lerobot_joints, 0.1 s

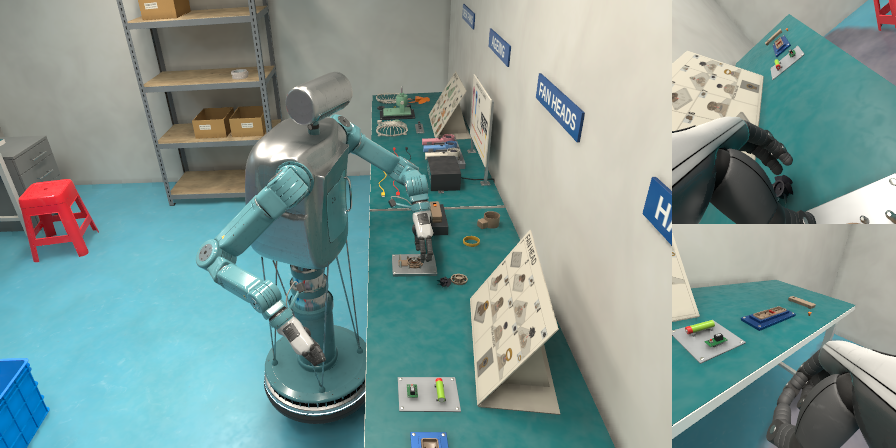R joints -42 19 57 122 58 -50 36, 255 -544 71, 44 30 -85, 55 -84 0, 0, tips 17 39 106, 19 51 107, 7 44 69. L joints 58 19 -66 108 47 -72 13, 432 -36 95, -1 1 -100, -47 88 1, 54, tips 15 -12 124, 24 -81 125, 6 -81 125. Torso joints 283. Base. Camera 649 -1467 1045, -29 82 -50, 95 30 -7
{"right_j1.pos": -41.9, "right_j2.pos": 19.4, "right_j3.pos": 57.2, "right_j4.pos": 122.4, "right_j5.pos": 58.2, "right_j6.pos": -50.2, "right_j7.pos": 35.5, "right_grip.pos": 0, "right_thumb_x.pos": 17.3, "right_thumb_y.pos": 39.2, "right_thumb_z.pos": 105.6, "right_index_x.pos": 19.3, "right_index_y.pos": 51.0, "right_index_z.pos": 107.1, "right_middle_x.pos": 6.6, "right_middle_y.pos": 43.6, "right_middle_z.pos": 68.5, "left_j1.pos": 58.3, "left_j2.pos": 19.4, "left_j3.pos": -65.6, "left_j4.pos": 108.1, "left_j5.pos": 47.5, "left_j6.pos": -72.0, "left_j7.pos": 13.1, "left_grip.pos": 56, "left_thumb_x.pos": 15.3, "left_thumb_y.pos": -12.4, "left_thumb_z.pos": 124.4, "left_index_x.pos": 23.8, "left_index_y.pos": -81.3, "left_index_z.pos": 125.5, "left_middle_x.pos": 6.1, "left_middle_y.pos": -81.4, "left_middle_z.pos": 125.4, "t1.pos": 282.9, "forward.pos": 0.0, "left.pos": 0.0, "turn_left.pos": 0.0}

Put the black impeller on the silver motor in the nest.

{"right_j1.pos": -41.9, "right_j2.pos": 19.4, "right_j3.pos": 57.2, "right_j4.pos": 122.3, "right_j5.pos": 58.3, "right_j6.pos": -50.2, "right_j7.pos": 35.5, "right_grip.pos": 0, "right_thumb_x.pos": 17.7, "right_thumb_y.pos": 41.3, "right_thumb_z.pos": 104.9, "right_index_x.pos": 19.3, "right_index_y.pos": 49.6, "right_index_z.pos": 106.6, "right_middle_x.pos": 6.5, "right_middle_y.pos": 43.6, "right_middle_z.pos": 69.1, "left_j1.pos": 60.5, "left_j2.pos": 15.9, "left_j3.pos": -64.9, "left_j4.pos": 95.3, "left_j5.pos": 50.8, "left_j6.pos": -67.0, "left_j7.pos": 5.2, "left_grip.pos": 56, "left_thumb_x.pos": 15.4, "left_thumb_y.pos": -12.6, "left_thumb_z.pos": 124.4, "left_index_x.pos": 23.8, "left_index_y.pos": -81.1, "left_index_z.pos": 125.5, "left_middle_x.pos": 6.1, "left_middle_y.pos": -81.9, "left_middle_z.pos": 125.4, "t1.pos": 282.9, "forward.pos": 0.0, "left.pos": 0.0, "turn_left.pos": 0.0}
